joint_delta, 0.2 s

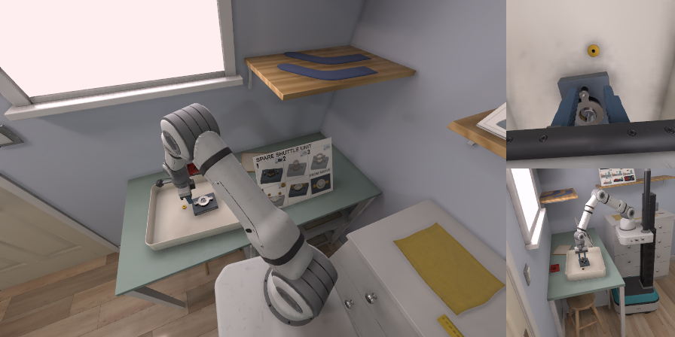R joints -34 50 96 0 34 -61, 535 315 88, 0 0 -100, 100 9 0, 34. Torso joints 598. Base. Head -14 48. Camera 0 132 828, 65 -16 -74, -24 -97 0

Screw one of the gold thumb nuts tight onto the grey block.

R472537443505516544500 B500500500 E500500
